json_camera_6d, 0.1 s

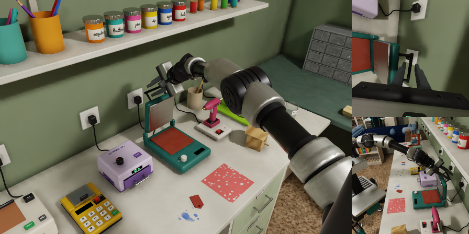R -99 -116 1227, -55 22 81, -43 -90 -5, 31. Camera 843, 2 -83 -56
{"arm": {"position": [-0.099, -0.116, 1.227], "rotation": [-0.718, 0.375, -0.587, -0.430, -0.901, -0.049], "gripper": 0.031}}

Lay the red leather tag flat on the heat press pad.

{"arm": {"position": [-0.090, -0.119, 1.215], "rotation": [-0.724, 0.364, -0.586, -0.421, -0.906, -0.042], "gripper": 0.031}}
